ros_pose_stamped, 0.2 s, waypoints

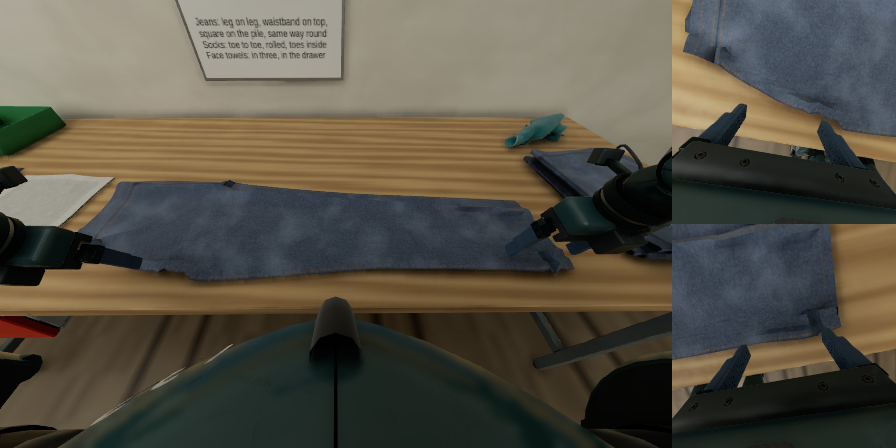R 338 -366 895, 21 -1 -98, 1 -100 1, 100. L 311 394 892, 38 -1 -93, -1 -100 0, 100. Base. Head 0 48. Camera 106 -1 1212, 67 0 -74, 0 -100 0
right_pose: {position: {x: 0.3379, y: -0.3658, z: 0.8947}, orientation: {x: 0.994, y: 0.007, z: 0.107, w: 0.007}}
right_gripper: {position: 0.0999}
left_pose: {position: {x: 0.3107, y: 0.3941, z: 0.8917}, orientation: {x: 0.981, y: -0.003, z: 0.192, w: 0.002}}
left_gripper: {position: 0.0996}
base: {forward: 0.0000, left: 0.0000, turn_left: 0.000}
head: {pan: -0.001, tilt: 0.836}

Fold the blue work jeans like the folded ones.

right_pose: {position: {x: 0.3385, y: -0.3654, z: 0.8939}, orientation: {x: 0.995, y: 0.007, z: 0.103, w: 0.007}}
left_pose: {position: {x: 0.3123, y: 0.3945, z: 0.8907}, orientation: {x: 0.982, y: -0.003, z: 0.190, w: 0.003}}
base: {forward: 0.0298, left: 0.0088, turn_left: 0.004}
head: {pan: -0.002, tilt: 0.837}
